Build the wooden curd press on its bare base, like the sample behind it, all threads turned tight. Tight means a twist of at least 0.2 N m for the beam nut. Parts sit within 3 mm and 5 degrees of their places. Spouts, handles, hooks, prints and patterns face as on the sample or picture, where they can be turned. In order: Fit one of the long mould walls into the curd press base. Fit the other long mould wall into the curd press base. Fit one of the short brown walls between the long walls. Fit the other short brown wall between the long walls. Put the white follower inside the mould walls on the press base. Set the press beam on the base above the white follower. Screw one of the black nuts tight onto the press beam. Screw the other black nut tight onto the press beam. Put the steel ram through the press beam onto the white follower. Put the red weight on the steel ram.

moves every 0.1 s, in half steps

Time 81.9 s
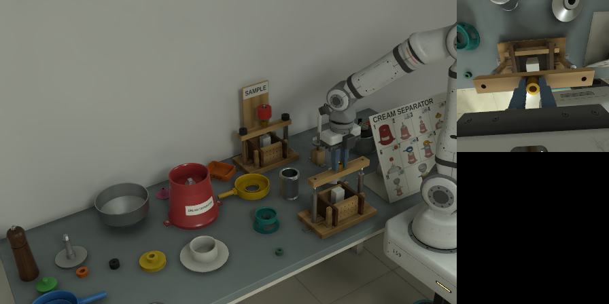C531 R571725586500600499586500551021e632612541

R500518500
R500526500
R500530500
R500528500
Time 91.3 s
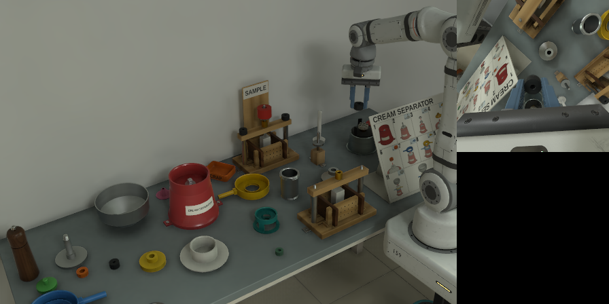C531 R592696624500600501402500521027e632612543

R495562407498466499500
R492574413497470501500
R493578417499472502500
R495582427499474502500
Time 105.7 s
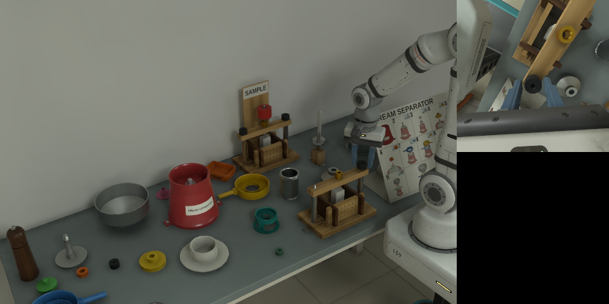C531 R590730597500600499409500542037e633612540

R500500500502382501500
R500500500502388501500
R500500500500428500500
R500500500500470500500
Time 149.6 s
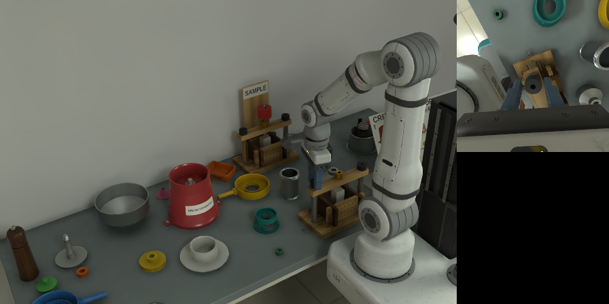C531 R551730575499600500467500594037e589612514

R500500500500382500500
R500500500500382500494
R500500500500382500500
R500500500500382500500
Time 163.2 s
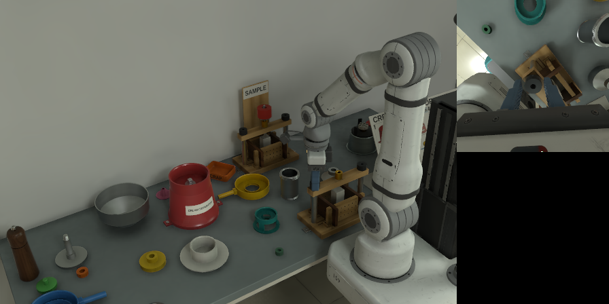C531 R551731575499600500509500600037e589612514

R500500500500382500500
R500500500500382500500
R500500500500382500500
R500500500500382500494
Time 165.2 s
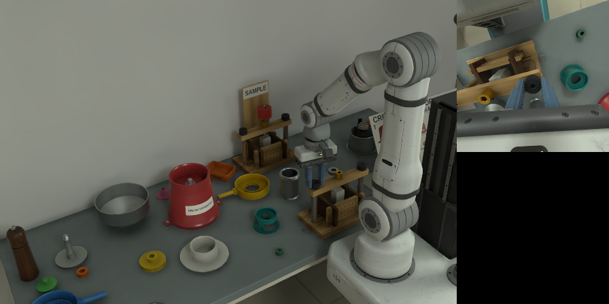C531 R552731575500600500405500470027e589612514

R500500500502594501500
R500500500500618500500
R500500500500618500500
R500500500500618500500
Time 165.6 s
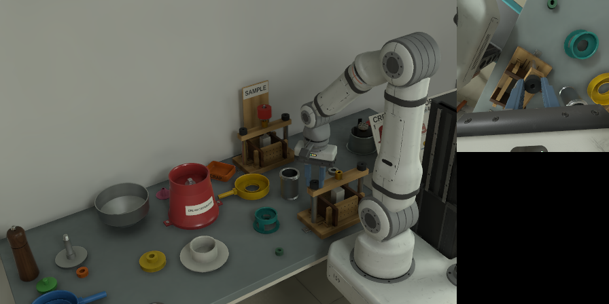C531 R551731575500600500408500539027e589612514

R500500500500618500500
R500500500500618500500
R500500500500618500500
R500500500500618500500
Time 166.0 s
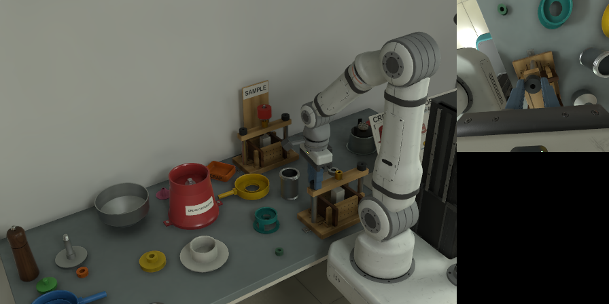C531 R551731575500600500476500597027e589612514

R500500500500618500500
R500500500500618500500
R500500500500620500500
R500500500500620500500
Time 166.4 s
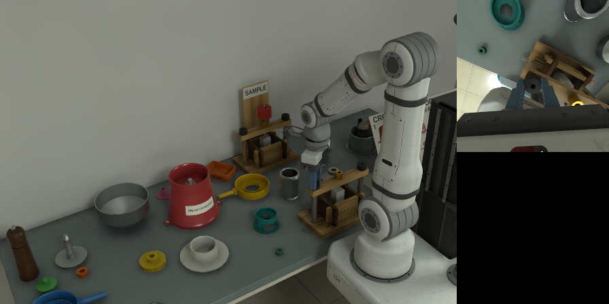C531 R551731575500600500556500583027e589612514

R501500498500618500500
R501500498500618500500
R501500498500618500500
R501500498500618500500
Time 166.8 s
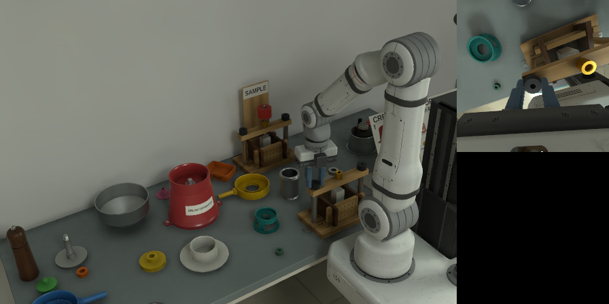C531 R552731575500600500599500514027e589612514

R501500498500618500500
R501500498500618500500
R501500498500620500500
R501500498500620500500
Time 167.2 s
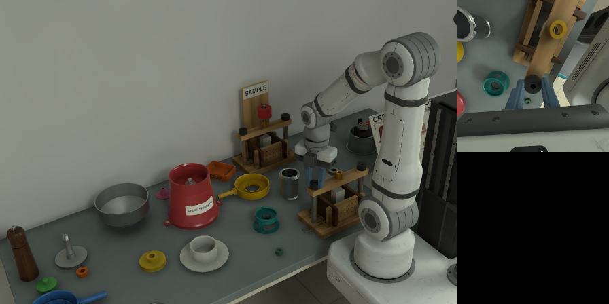C531 R552731575500600500577500436027e589612514

R500500500500618500500
R498500499500618500500
R498500499500618500500
R498500499500618500500
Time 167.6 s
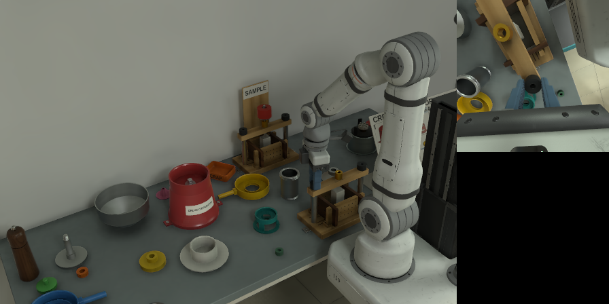C531 R552731575500600500505500400027e589612514

R498500499500618500500
R500500500500618500500
R500500500502612501510
R500500500502572501500
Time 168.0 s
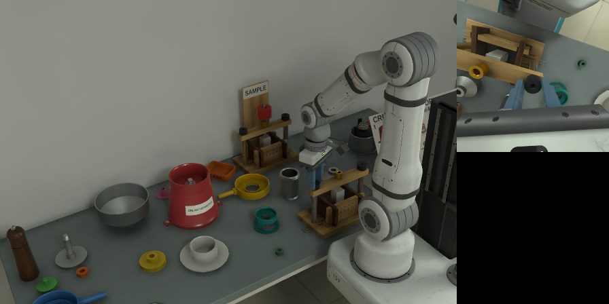C531 R552731575500600500439500421030e589612514

R500500500500518500500
R498500499500456500500
R498500499500410500500
R500500500500386500500
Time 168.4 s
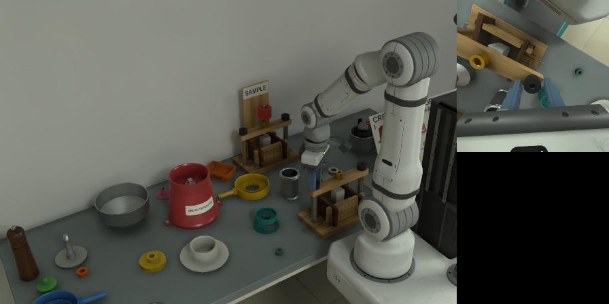C531 R551731575500600500464500407037e589612514

R500500500500382500500
R500500500500382500500
R500500500500382500500
R500498500500382500500
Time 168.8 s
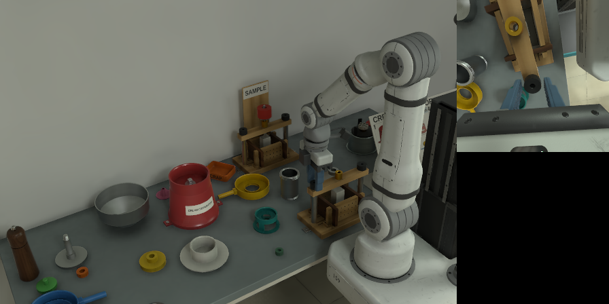C531 R551731575500600500544500410037e589612514

R500500500500382500500
R500500500500382500500
R500500500500382500500
R500500500500382500500
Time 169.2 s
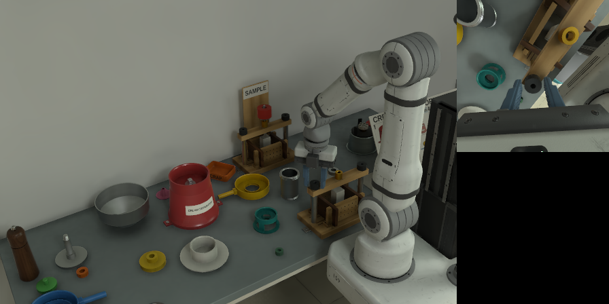C531 R551731575499600500596500472037e589612514

R500500500500382500500
R500500500500382500500
R500498500500382500500
R500498500500382500500
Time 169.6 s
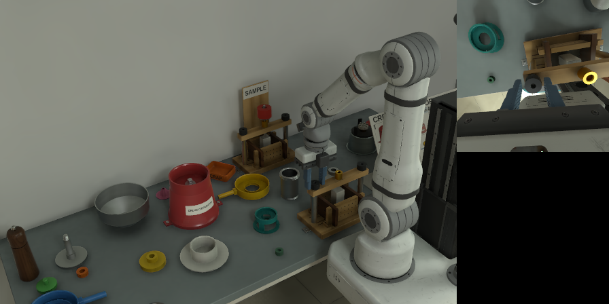C531 R551731575499600500585501552037e589612514

R500500500500382500500
R500500500500382500500
R500500500500382500500
R500500500500382500500
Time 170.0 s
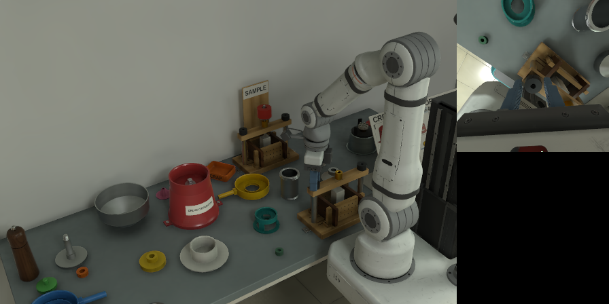C531 R551731575500600500519501598037e589612514

R500500500500382500500
R500500500500382500500
R500500500502382501500
R500500500502382501500
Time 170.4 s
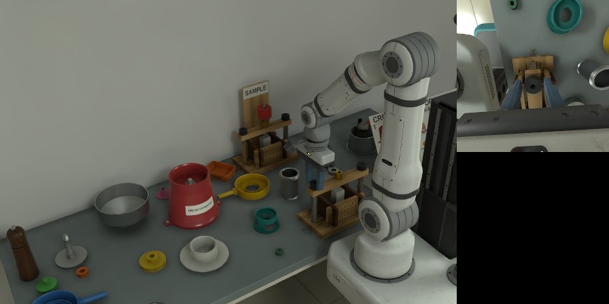C531 R551731575500600500449500586037e589612514

R500500500500382500494
R500500500500382500500
R500500500500382500500
R500500500500382500500
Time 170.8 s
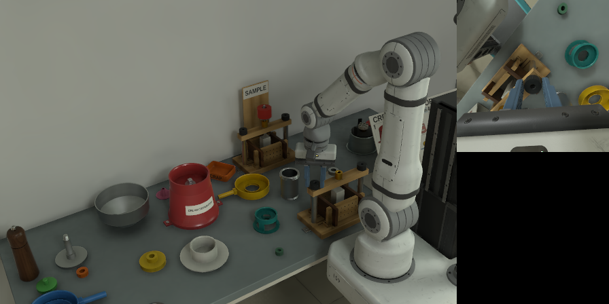C531 R552731575500600500401500510031e589612514

R500498500500390500500
R500500500500428500500
R500500500500470500500
R500500500
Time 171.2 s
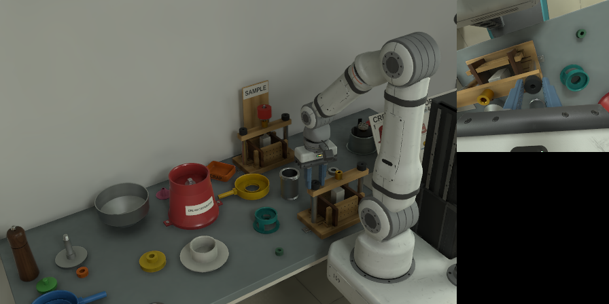C531 R551731575500600500405500468031e589612514

R500500500500500500490
hold
R500500500
hold
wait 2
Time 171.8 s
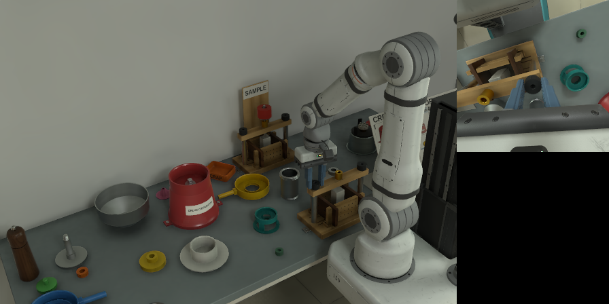C531 R552731575500600500405500468028e589612514

R500500500500546500490
R500500500500592500500
R500500500500618500500
R500500500500618500500
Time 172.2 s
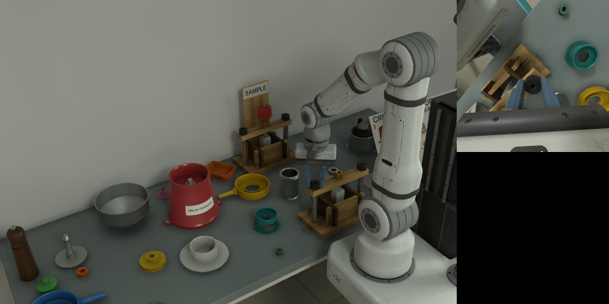C531 R551731575500600500404500529028e589612514

R500500500500618500500
R500500500500618500500
R500500500500620500500
R500500500500620500500
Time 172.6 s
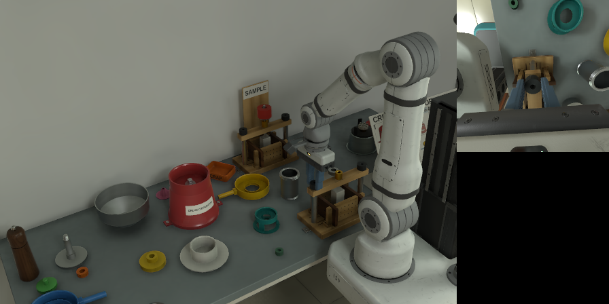C531 R551731575500600500448500585028e589612514

R500500500500618500500
R500500500500618500500
R500500500500618500500
R501500498500618500500
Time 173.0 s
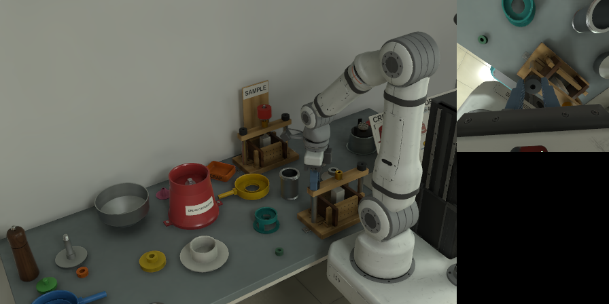C531 R551731575500600500537500593028e589612515

R501500498500618500500
R501500498500618500500
R501500498500620500500
R501500498500620500500
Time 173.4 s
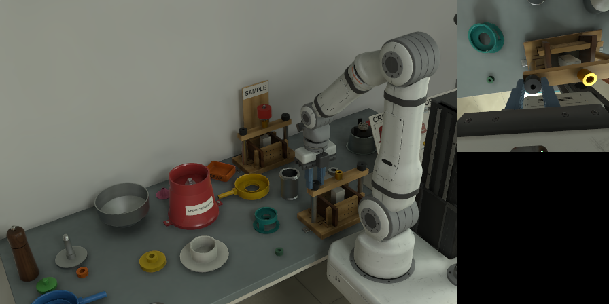C531 R551731575500600500590500544028e589612514

R501500498500618500500
R501500498500618500500
R501500498500618500500
R499500498500618500500
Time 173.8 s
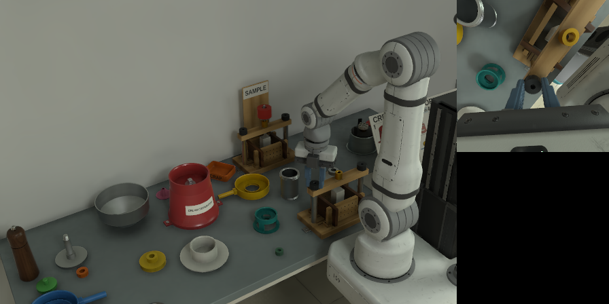C531 R552731575500600500593500463028e589612514

R499500498500618500500
R499500498500620500500
R499500498500620500500
R499500498500618500500
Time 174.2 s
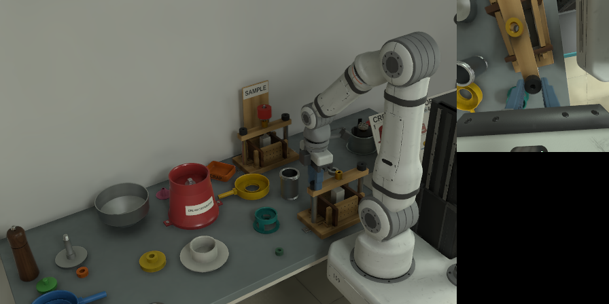C531 R552731575500600500535500406028e589612514

R498500499500618500500
R498500499500618500500
R498500499500618500500
R498500499500610500510
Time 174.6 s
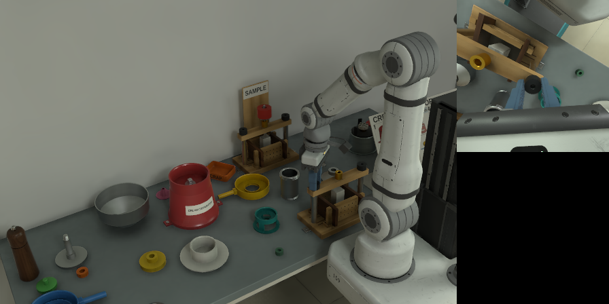C531 R552732575500600500446500416028e589612515

R498500499500572500500
R498498499500520500500
R500498500500458500500
R500500500500412500500
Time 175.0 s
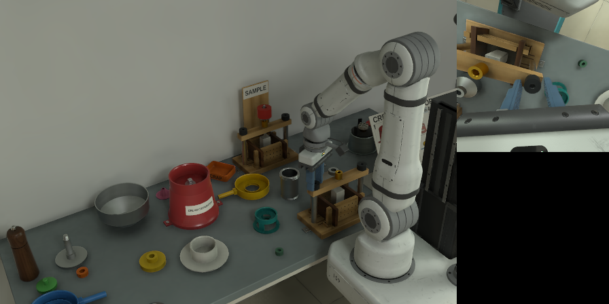C531 R552731575500600500445500417038e589612514

R500500500500388500500
R500500500500384500500
R500500500500384500500
R500500500500384500500
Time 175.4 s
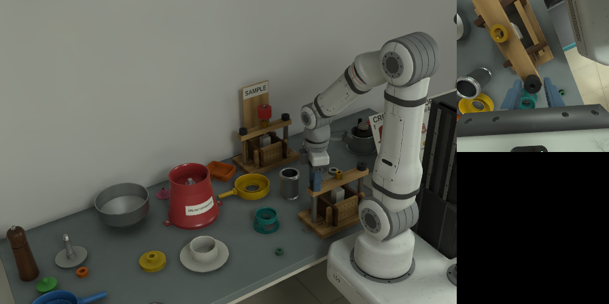C531 R551732575500600500523500403038e589612514

R500500500500384500500
R500500500500384500500
R500500500500384500500
R500500500498384499500
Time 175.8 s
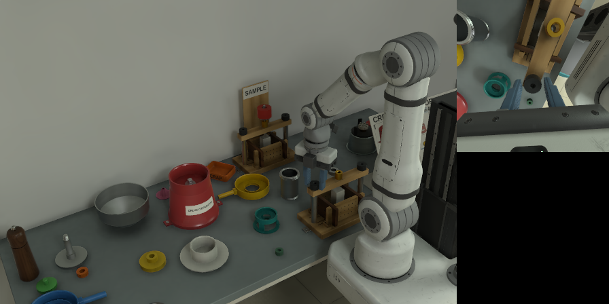C531 R551732575500600500581501441038e589612514

R500500500498384499500
R500500500500384500500
R500500500500384500500
R500498500500384500500
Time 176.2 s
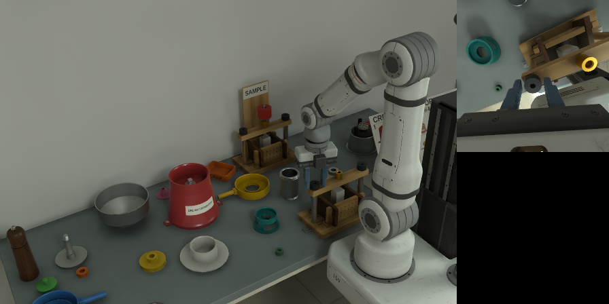C531 R552732575500600500598500519038e589612514

R499498502500384500500
R500500500500384500494
R500500500500384500500
R500500500500384500500
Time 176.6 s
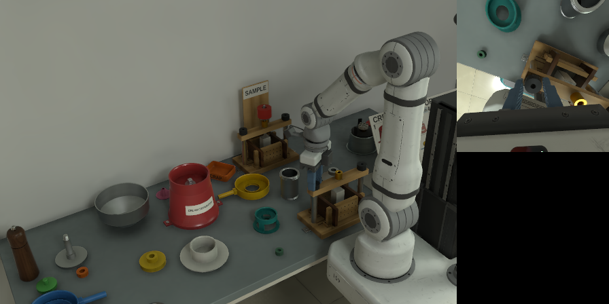C531 R551731575500600500554500584033e589612515

R500500500500384500500
R500500500500392500500
R500500500500428500500
hold
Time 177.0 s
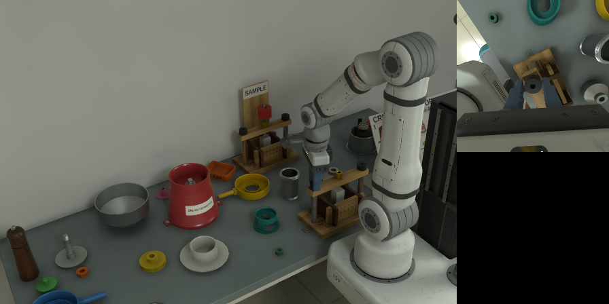C531 R551731575500600500484500599032e589612515

hold
R500500500500500500489
hold
hold
hold
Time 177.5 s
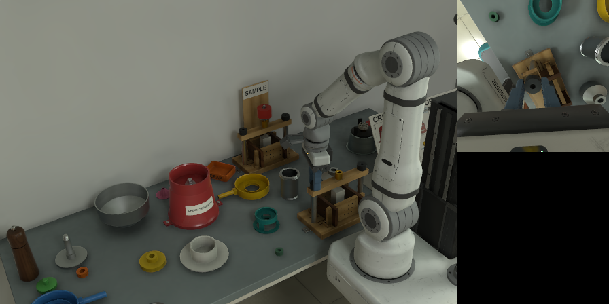C531 R552732575500600500484500599028e589612515

hold
hold
R500500500500542500500
R500500500500584500490
R500500500500606500500
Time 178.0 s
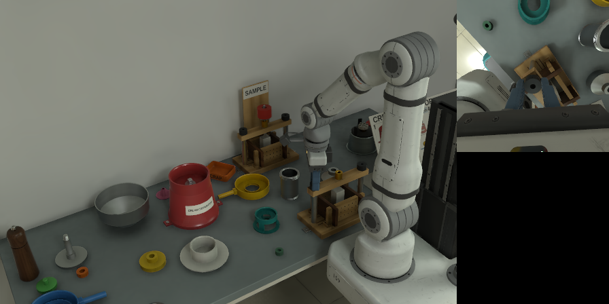C531 R552732575500600500512500599028e589612515

R500500500500606500500
R500500500500606500500
R500500500500606500500
R500500500500608500500
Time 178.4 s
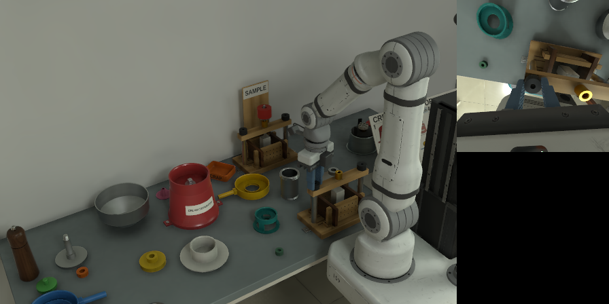C531 R552732575500600500570500572028e589612515

R500500500500608500500
R500500500500608500500
R500500500500604500500
R500500500500592500500
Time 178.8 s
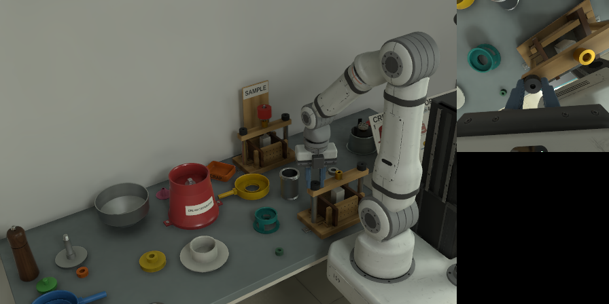C531 R552732575500600500600500496028e589612515

R500500500500580500500
R500500500500572500500
R500500500500570500500
R500500500500570500500
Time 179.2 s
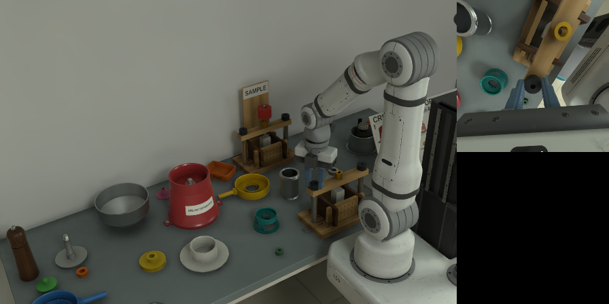C531 R552732575500600500587500451028e589612515

R500500500500570500500
R500500500500570500500
R500500500500570500500
R500500500500572500500
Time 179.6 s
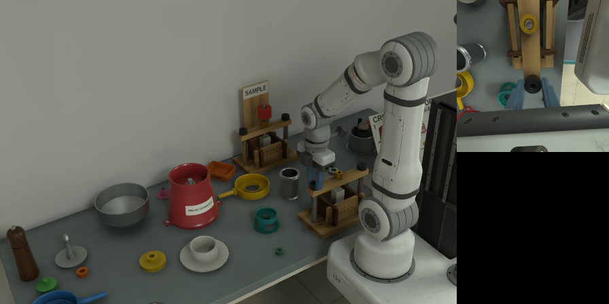C531 R552732575500600500549500413028e589612515

R500500500500492500500
hold
hold
hold
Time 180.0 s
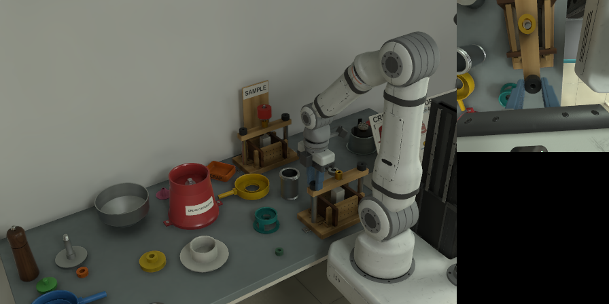C531 R552732575500600500552500414027e589612515

hold
R500500500500508500500
R500500500500516500500
R500500500500514500500
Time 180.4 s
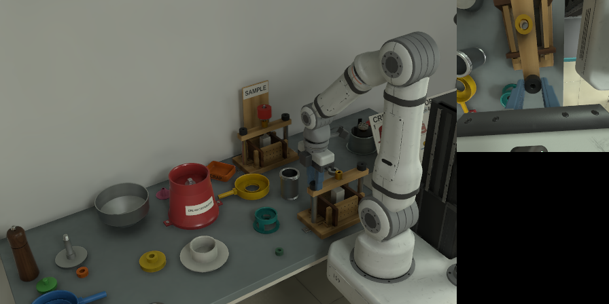C531 R552732575500600500547500411027e589612515

hold
hold
R500500500500508500500
R500500500500512500500
